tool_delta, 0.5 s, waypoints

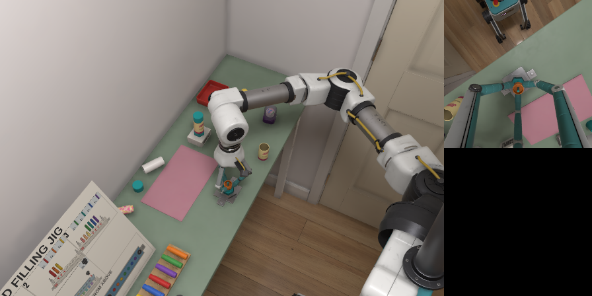R 23 1117 684, 0 100 0, -100 0 2, 21, tips 0 -17 199, 15 9 199, -15 8 200. Base. Camera 1161, 0 81 59, 100 0 0

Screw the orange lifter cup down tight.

R500500502500500602483t500515495i481491492m518489492 B500500500
